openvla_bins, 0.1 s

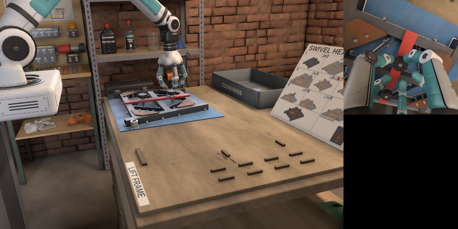R -2 -128 1255, 4 94 33, -28 32 -90, 52, tips 0 -36 146, 29 -17 145, 20 26 145, -16 30 146, -34 -3 145. Base. Camera 394, -4 -94 -33

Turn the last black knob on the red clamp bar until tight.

127 120 117 128 128 128 113 128 127 128 128 128 128 128 128 128 128 128 128 127 127 128 128 128 128
